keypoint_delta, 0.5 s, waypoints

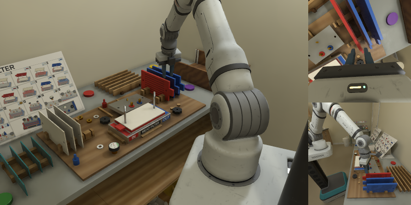R 73 538 1194, 1 99 17, 93 -7 36, 27. Base. Camera 703, 1 50 86, 100 -1 0

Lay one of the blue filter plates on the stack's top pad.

R490500596507500444487507476 B500500500
